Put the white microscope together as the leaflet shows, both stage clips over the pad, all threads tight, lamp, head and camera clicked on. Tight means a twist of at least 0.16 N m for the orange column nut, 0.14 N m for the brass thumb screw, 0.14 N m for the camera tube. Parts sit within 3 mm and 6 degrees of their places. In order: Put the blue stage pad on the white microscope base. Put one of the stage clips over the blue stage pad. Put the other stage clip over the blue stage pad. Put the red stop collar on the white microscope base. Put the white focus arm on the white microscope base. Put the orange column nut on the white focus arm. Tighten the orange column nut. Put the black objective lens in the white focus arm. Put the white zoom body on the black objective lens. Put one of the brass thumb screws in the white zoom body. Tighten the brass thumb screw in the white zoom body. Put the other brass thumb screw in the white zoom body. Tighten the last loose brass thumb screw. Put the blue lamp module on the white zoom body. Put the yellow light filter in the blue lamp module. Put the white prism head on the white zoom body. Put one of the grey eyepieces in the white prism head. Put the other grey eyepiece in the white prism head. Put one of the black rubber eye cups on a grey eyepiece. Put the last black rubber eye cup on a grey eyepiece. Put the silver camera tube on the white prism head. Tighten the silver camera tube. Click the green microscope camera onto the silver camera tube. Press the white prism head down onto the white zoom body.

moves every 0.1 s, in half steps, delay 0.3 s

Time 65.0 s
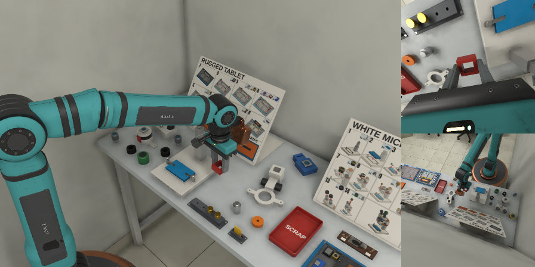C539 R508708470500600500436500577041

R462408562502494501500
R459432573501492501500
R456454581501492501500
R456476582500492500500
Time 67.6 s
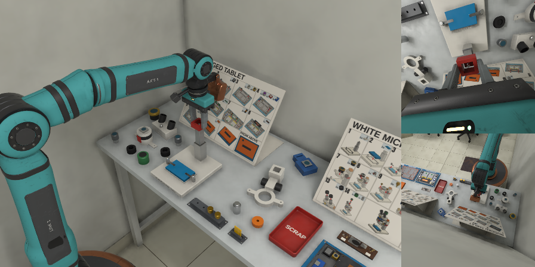C539 R492691501500600500428500570041

hold
hold
hold
hold
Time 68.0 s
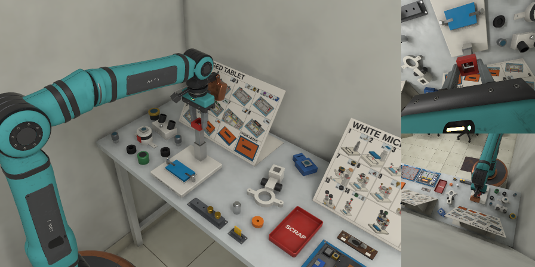C539 R492691501500600500428500570041

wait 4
R500498494
R500500494
hold
R501502496
R500502497
R500504497
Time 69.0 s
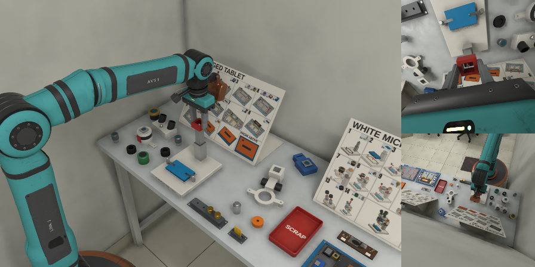C539 R492691501500600500428500570041

R500506497
R500506497
hold
hold
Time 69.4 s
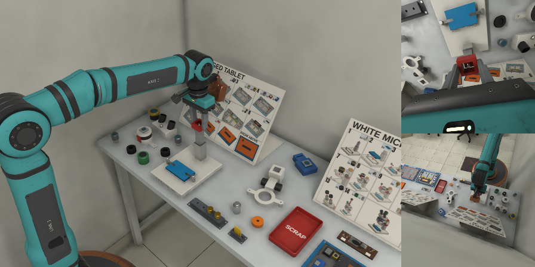C539 R492692501500600500428500570041

hold
hold
hold
R500510497
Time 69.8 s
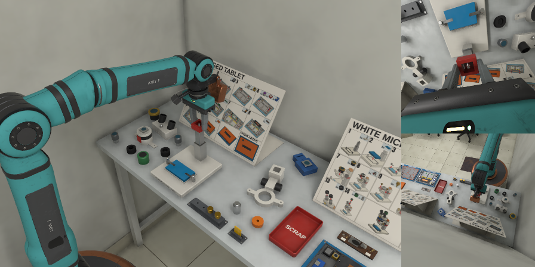C539 R492693501500600500428500570041

R500520497
R500530497
R500534497
R500536497
R501536496
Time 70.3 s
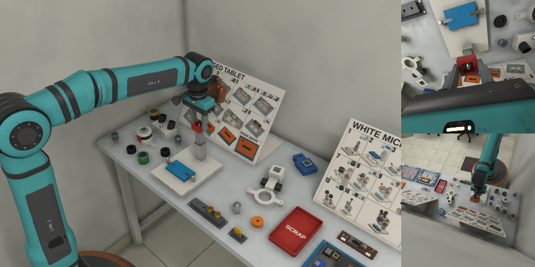C539 R492694501500600500428500570041

R501536496
R500534494
R500534494
R499534493
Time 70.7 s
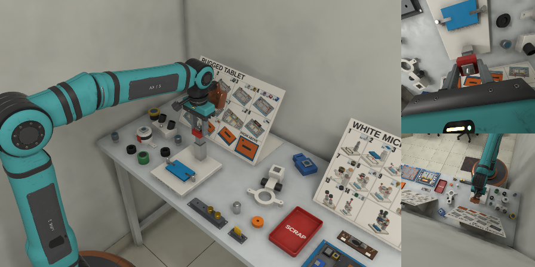C539 R492700501500600500428500570041

R499532496
R499526496
hold
hold
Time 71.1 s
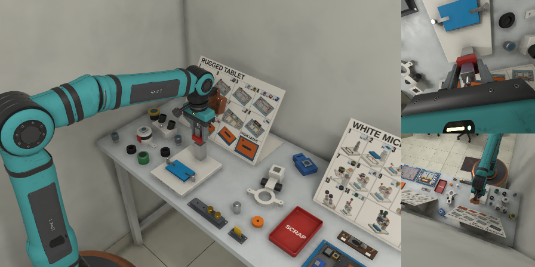C539 R492706501500600500428500570041

hold
hold
hold
R500500494500500500521
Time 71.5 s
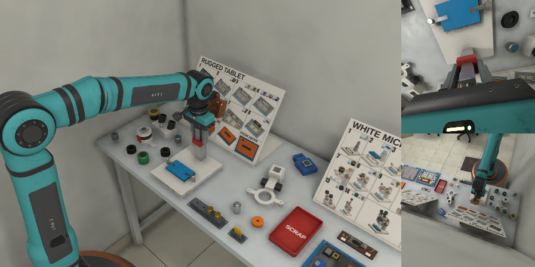C539 R492709501500600500428500570041

hold
hold
hold
hold
R500482500
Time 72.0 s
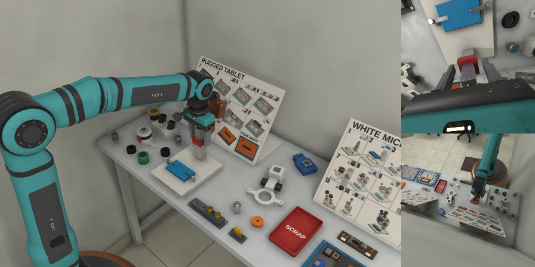C539 R492710500500600500428500570062

R500464500
R500438500
R500418497
R500406497
R501404496
R509414492
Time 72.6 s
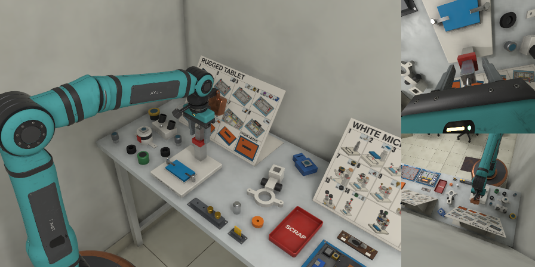C539 R492703501500600500428500570062

R519428485499498501500
R537452475499496501500
R554476464500494500500
R576496449500494500500
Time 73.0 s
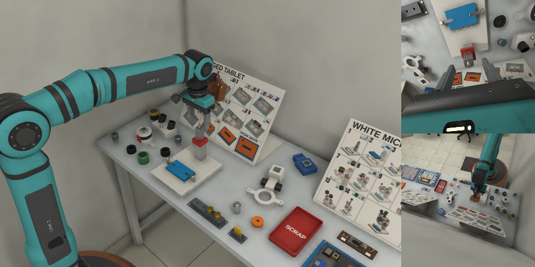C539 R493688500500600500428500570062

R591504439500492500500
R605508433500490500500
R611512432500490500500
R615518437499490498500
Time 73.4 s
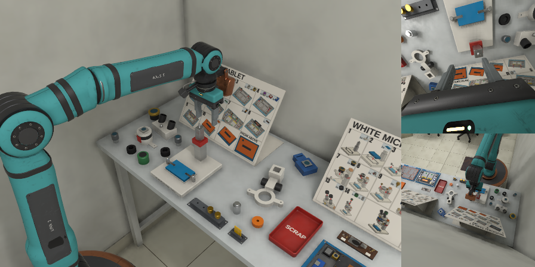C539 R502684494500600500426500567062

R615526441499488498500
R616536448499488498500
R617544455499486498500
R616552464500486500500
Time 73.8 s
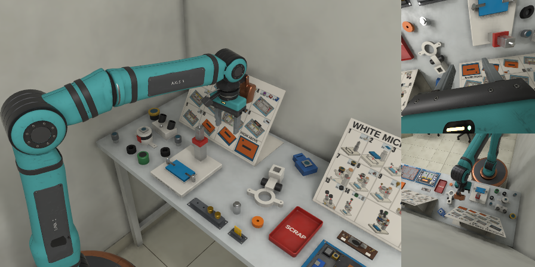C539 R520686484499600500422500563062

R616558472500486500500
R608562480502486499500
R598562484501488497500
R580568487499490498500
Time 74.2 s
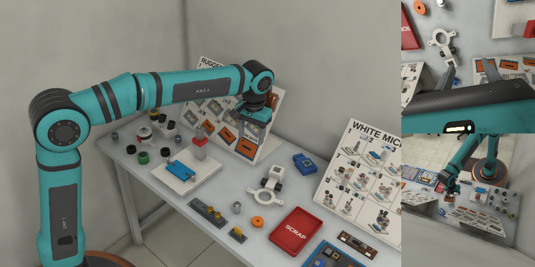C539 R540694477499600500418500557062

R559572489499492498500
R537574492
R519566496
R506554499
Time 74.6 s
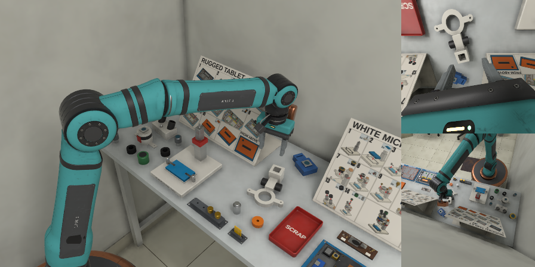C539 R554703475500600500414500551062

R502540499
hold
hold
hold
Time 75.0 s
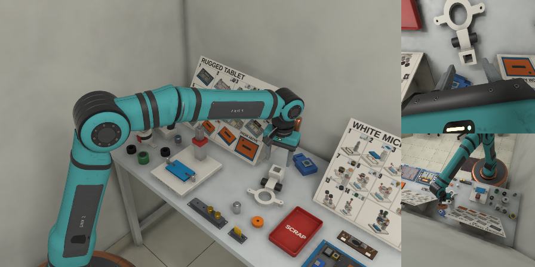C539 R559715475500600499413500550062

hold
R501500497
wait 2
R501512497500500500496
R501526497
R501544497
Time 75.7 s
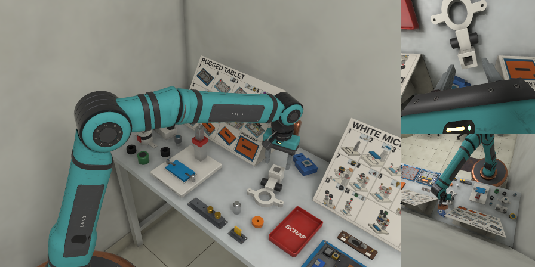C539 R559717475500600500413500550062

R499554498
R499558498
R499554498
R502542499502498499500
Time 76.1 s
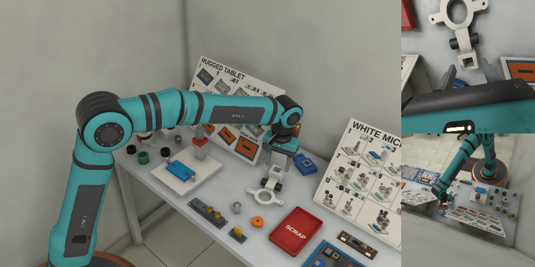C539 R559722475500600499413500550058

R501532497
R501518497
hold
hold
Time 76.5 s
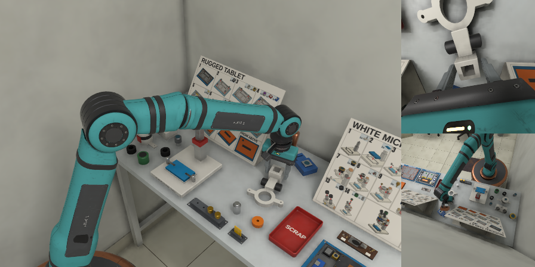C539 R559730475500600499413500550058

R499500498
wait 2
R501500497500500500460
R501500497500500500460
R501500497500500500460
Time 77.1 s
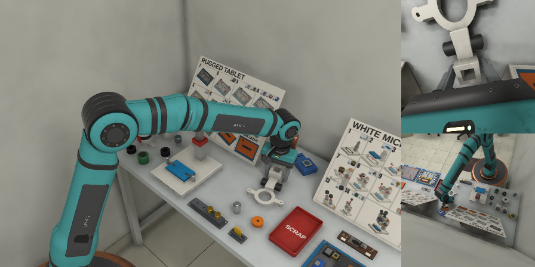C539 R559732475500600500413500549058

R499500498500500500490
R499500498500500500490
R499500498500500500490
hold
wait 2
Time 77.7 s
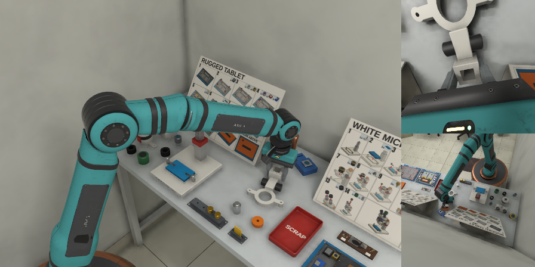C539 R559732475500600500413500549044

hold
R501484497
R502464496
R502436495
R499412494
R488392495500502500500
R476384498
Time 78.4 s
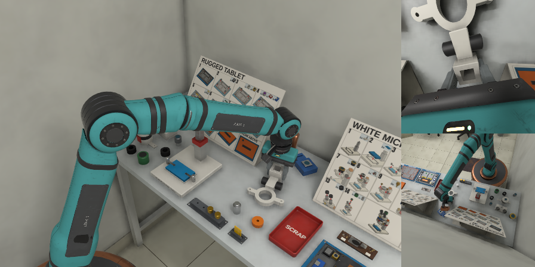C539 R559730475500600500413500549044

R457386501498506501500
R439394507498508501500
R423410510499510503500
R411420511501512502500
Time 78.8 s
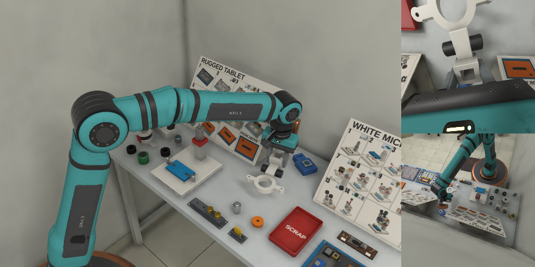C539 R556711475501600500414501550044

R405428510501512502500
R401430509498512501500
R400430510498512501500
R400432514498512501500
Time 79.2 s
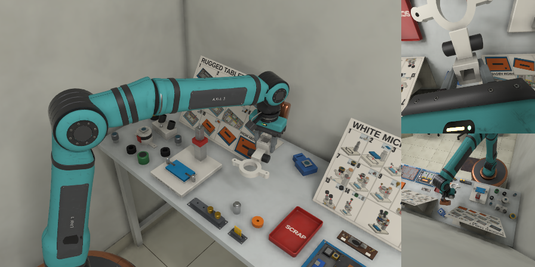C539 R543697477500600501417500556044

R399438521498512501500
R399446532500512500500
R399460543501512502500
R398474552501510502500
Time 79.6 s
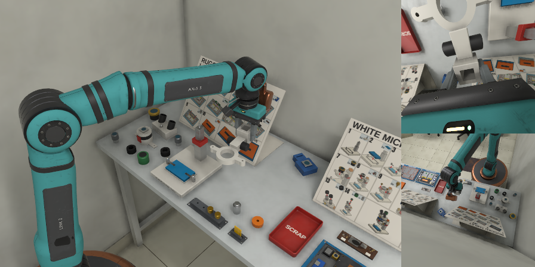C539 R526686480501600500421501562044

R403486559500508503500
R405494562498506501500
R413498559499506501500
R421500556500506503500
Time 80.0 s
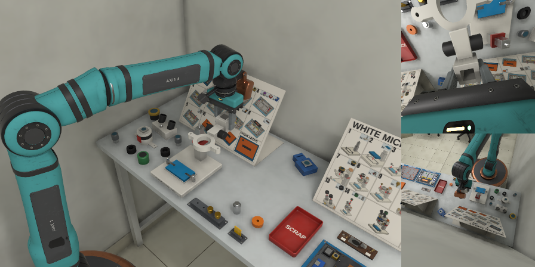C539 R511681487501600500425500566044

R436504546
R451514535500504503500
R468528522
R483538508
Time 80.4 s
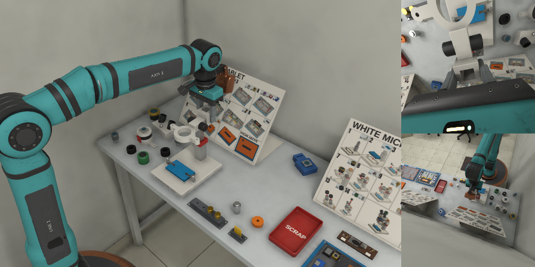C539 R497681497501600500428501569044

R493536501
R497528497
R500516497
R500508497
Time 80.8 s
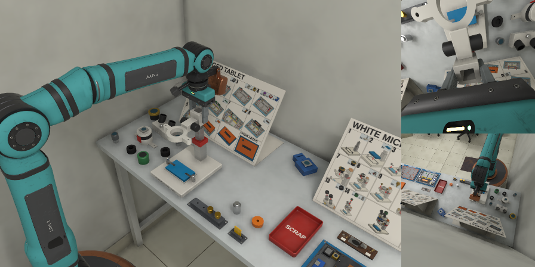C539 R492687501500600500428500570044

hold
hold
hold
hold
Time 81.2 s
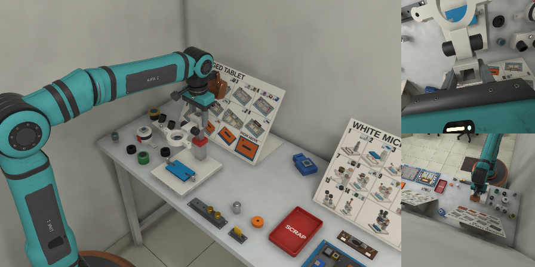C539 R492690501500600500428500570044

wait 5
R500498497499500501500
R500500500
R500502500
R499504499
hold
hold
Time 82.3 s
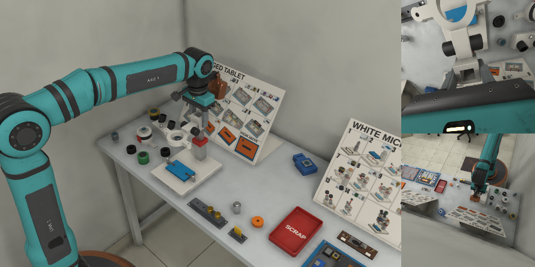C539 R492690501500600500428500570044

hold
R500496497
hold
hold
hold
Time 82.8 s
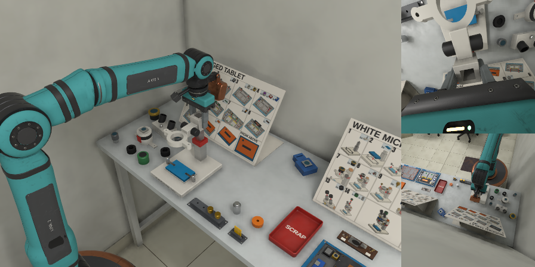C539 R492691501500600500428500570044

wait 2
R499498496
hold
R499500496
R500500497
R500502497
R500504497
hold
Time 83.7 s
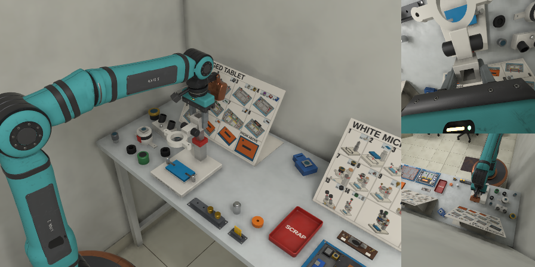C539 R492691501500600500428500570044

hold
hold
hold
hold
